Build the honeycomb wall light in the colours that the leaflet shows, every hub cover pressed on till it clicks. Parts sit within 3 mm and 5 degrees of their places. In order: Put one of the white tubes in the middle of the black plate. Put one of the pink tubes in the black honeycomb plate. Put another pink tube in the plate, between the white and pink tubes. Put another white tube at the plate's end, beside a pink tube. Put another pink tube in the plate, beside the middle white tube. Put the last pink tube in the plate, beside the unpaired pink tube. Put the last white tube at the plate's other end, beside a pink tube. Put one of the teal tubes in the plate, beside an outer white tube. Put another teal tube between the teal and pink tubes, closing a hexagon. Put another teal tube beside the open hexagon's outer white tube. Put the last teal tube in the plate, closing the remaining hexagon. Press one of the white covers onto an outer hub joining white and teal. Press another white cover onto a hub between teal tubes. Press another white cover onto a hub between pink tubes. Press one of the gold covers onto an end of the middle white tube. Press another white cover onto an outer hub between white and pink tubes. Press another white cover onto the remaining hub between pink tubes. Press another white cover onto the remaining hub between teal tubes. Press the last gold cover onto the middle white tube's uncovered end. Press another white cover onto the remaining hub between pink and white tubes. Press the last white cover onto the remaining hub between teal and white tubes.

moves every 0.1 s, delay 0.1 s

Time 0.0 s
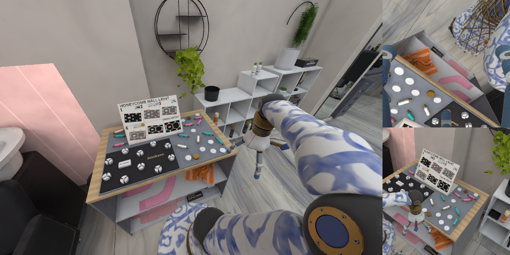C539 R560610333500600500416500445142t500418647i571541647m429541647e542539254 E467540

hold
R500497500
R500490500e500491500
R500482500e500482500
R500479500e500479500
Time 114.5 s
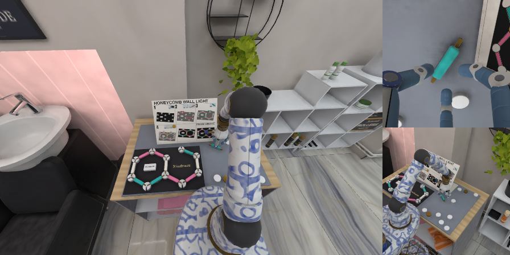C547 R544672374499600500544501590041t500471647i524515646m475515646e536550318 E496547

hold
hold
hold
R497506499
R495512499500502500500
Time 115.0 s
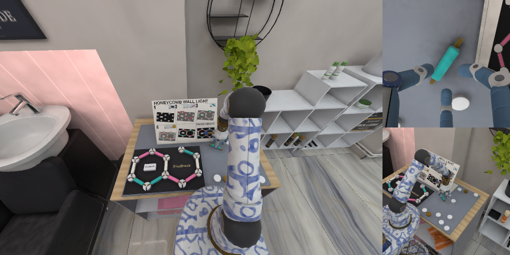C547 R544673374500600500544500590041t500471647i524515646m475515646e536551319 E496547

R495513501
R496512502501502500500
R498507501
hold
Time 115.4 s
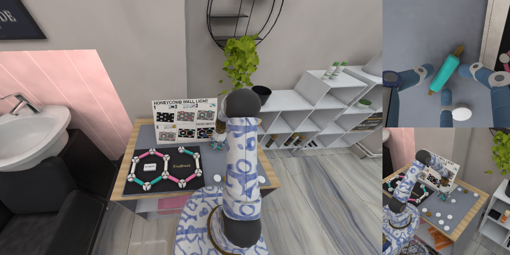C547 R542678374500600500546500589041t500471647i524515646m475515646e535554321 E496547

hold
hold
Rt500503500i498499500m502499500
Rt500508500i494496500m507496500
Rt500507500i495497500m505497500
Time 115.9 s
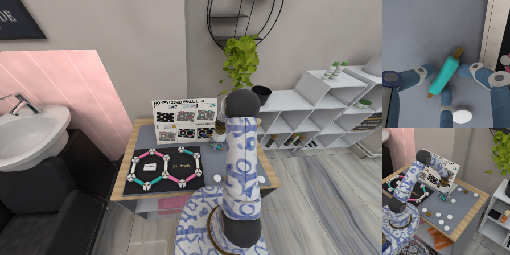C547 R542678374500600501546499589039t500473647i524514646m476514646e535554322 E496547

Rt500504498i495497498m505497498
Rt500502500i499499500m501499500
Rt500504500i497498500m503498500
Rt500503501
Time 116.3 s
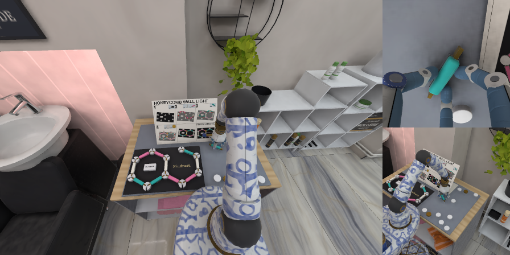C547 R542678374500600501546499589027t500479646i519511646m481511646e535554322 E496547

Rt500499500m503498500
Rt500502499i499499499m501499499
Rt500506498i496497498m504497498
Rt500509497i493495497m507495497
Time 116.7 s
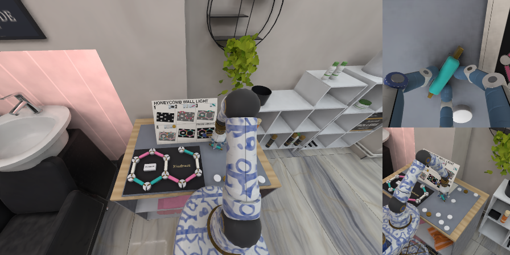C547 R542678374500600501546499589025t500479647i517511646m483511646e535554322 E496547

hold
Rm506495497
Ri496495498m504495498
Ri497495498
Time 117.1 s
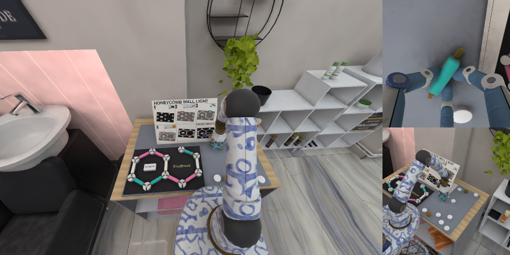C547 R542678374500600501546499589020t500481647i515510645m485510645e535554322 E496547

R500498500m503495498
R500490500
R498481500500499500500
R489473498499495499500
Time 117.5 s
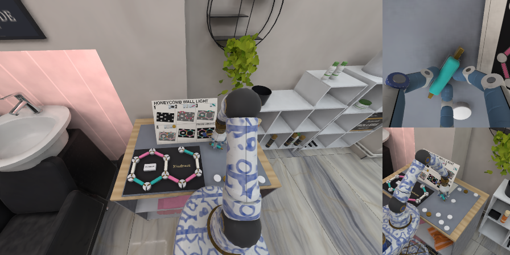C547 R542675374500600501546499589020t500481647i515510645m485510646e535553321 E496547

R477471495499490499500
R464480493499485500500i498494498m502494498
R455492491498481500500
R452498490498479499500
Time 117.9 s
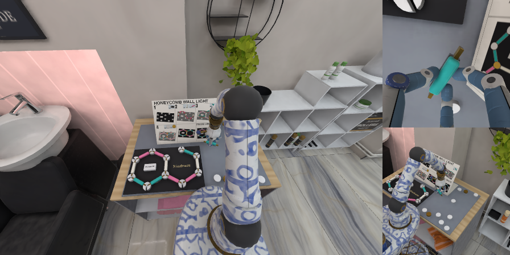C547 R529666372501600500529500596021t500480647i515510645m485510646e531547314 E496547

R451500490498477499500
R452500490498477500500
R451500490498476501500
R452500490498476501500
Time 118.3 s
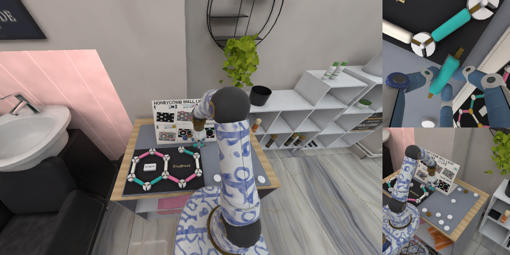C547 R508665367503600497494503600021t500480647i515509645m485510646e523547312 E496547

R453500490498477500500
R451500490498478500500
R452501490498480501500
R456503491498483501500i499494498m501494498
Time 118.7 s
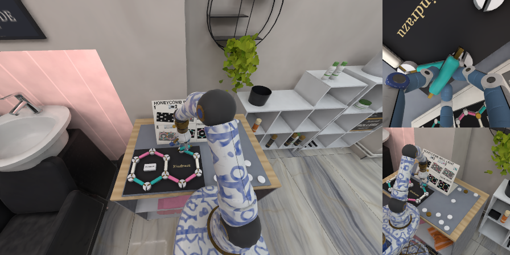C547 R486666363504600495460506591021t500480647i515509645m485510646e515549312 E496547

R462504493498487501500
R474509495499492501500
R485513497500495501500
R494509498
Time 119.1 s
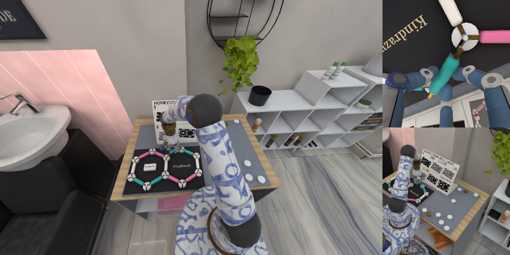C547 R472669360504600494444508583021t500480647i515509645m485509645e508553315 E496547

hold
hold
hold
hold
R501501501
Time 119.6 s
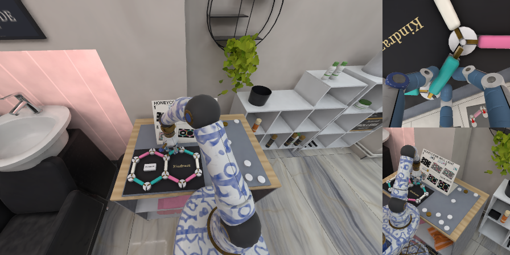C547 R471670359504600494443507582021t500480647i515509645m485509645e507554315 E496547

R501503501500501500500
R500504501
R500504500
R500504500t500509496i499495499m501495499
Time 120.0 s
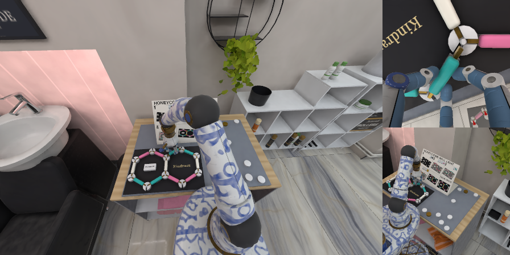C547 R471672360504600494444507583021t500480647i515509645m485509645e507555316 E496547

R500504500
R500505500
R501505500
R500505500
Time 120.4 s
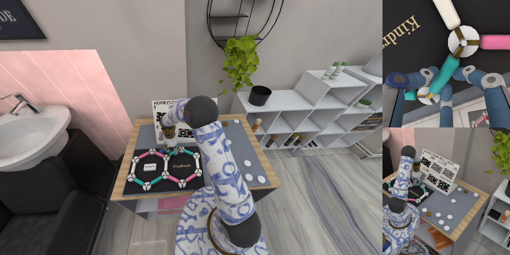C547 R471674360504600494444507583021t500480647i515509645m485509645e507556317 E496547

R500504500
R500504500
R500504500
R500503500
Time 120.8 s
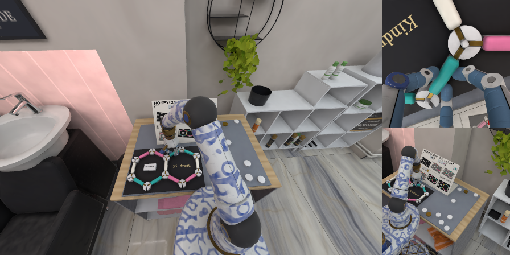C547 R471676360504600494444507583021t500480647i515509645m485509646e506557318 E496547

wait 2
Rt500507497i499496499m501496499
Rt500502499i500499500m500499500
Rt500499500i501500500m499500500
Rt500499500i501501500m499501500
Rt500498500i502501500m498501500
Rt500498500i503501500m497501500
Rt500494499i507503500m493503500
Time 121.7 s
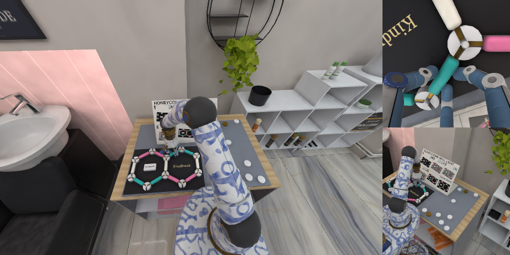C547 R471677360504600494444507583024t500478647i516510645m484510645e506557318 E496547

Rt500490500i511506501m489505501
Rt500490500i510506501m489506501
Ri507504501
hold
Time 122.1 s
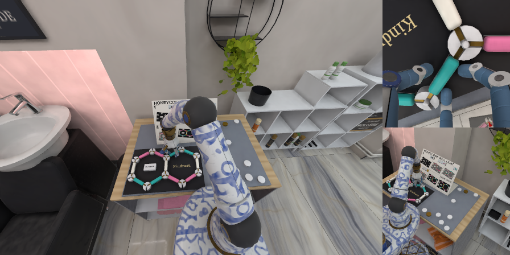C547 R471677360504600494444507583046t500467647i526516646m474515646e506557318 E496547

Ri502501500
R500498500
R501489500
R504480499
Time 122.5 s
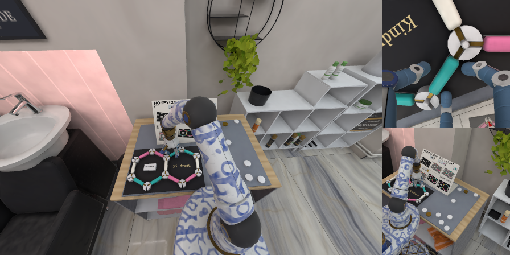C547 R471676360504600494444507583051t500466647i529517646m471517647e506557318 E496547

R516475497
R531476495
R544484494
R551494492501500500500
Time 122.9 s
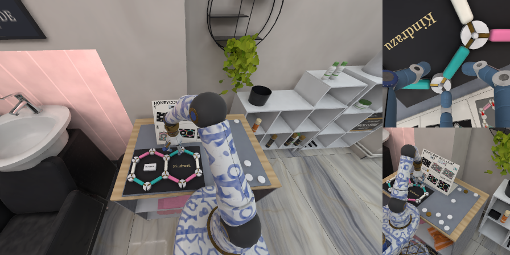C547 R481666358503600494444506583051t500466647i529517646m471517647e515548311 E496547

R555499492
R556500492
R556500492500500500500
R555500492501500500500
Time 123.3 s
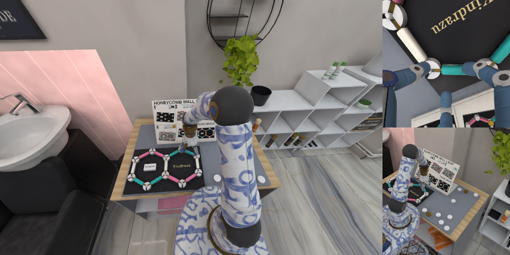C547 R502665355503600496444505583051t500466647i529517646m471517647e524543307 E496547

R556499491
R555499491500499500500
R555500492501499500500
R556500492
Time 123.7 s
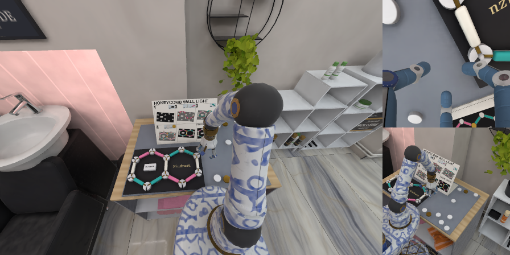C547 R530665351501600497443503582051t500466647i529517646m471517647e537539301 E496547

R555499491
R555499491501500500500
R555500492
R555500492
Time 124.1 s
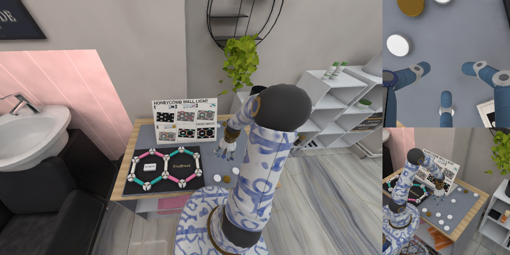C547 R552665348501600499443502582051t500466647i529517646m471517647e545538299 E496547

R555500492
R554501492501500500500
R547508493
R538515494
